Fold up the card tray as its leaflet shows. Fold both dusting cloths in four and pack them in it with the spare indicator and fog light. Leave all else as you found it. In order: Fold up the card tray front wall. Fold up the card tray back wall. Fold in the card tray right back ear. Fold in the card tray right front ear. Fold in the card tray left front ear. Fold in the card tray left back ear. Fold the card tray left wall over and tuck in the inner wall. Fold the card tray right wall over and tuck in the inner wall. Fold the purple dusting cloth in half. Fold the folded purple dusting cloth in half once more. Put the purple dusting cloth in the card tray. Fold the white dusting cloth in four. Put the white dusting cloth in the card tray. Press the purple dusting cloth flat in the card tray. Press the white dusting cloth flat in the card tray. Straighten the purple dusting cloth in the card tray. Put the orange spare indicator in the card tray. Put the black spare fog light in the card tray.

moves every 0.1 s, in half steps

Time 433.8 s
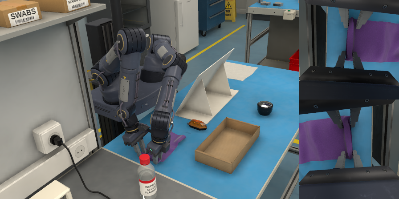C528 R472721534521598493440507420022e474587531 L488721522487598517559493581022e515636583

R505502509504498499500 L506504511504500499500
R504502507503498497496 L505504509504500499496
R505502509503500497500 L503504509503500497500
R503502509503500497493 L503504509503500497493
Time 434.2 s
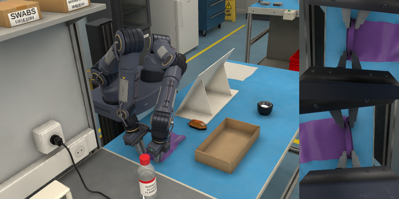C528 R472721535522597495441509420014e472587530 L489721522488598519559491581014e514636583

R503500509504500499493 L506506511504502499493
R503502508502500499500 L503504509
R503502509 L503504509501500497500
L505504509
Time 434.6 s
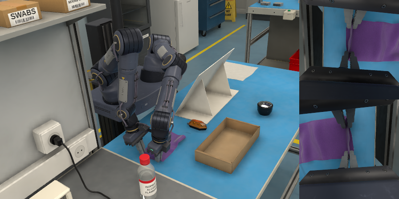C528 R473721536523597496441510420005e472587530 L489721523489597520559490580006e514636583

R503500509 L506504511
hold
R503502508 L505504509502500499490
R502502506502500499495
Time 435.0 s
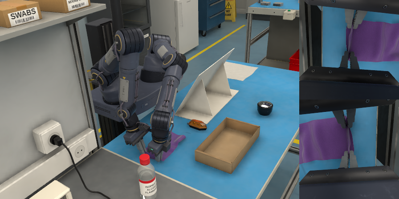C528 R473721536523597496441510420004e473587530 L490721524489597520559490580006e515636583

hold
hold
hold
hold
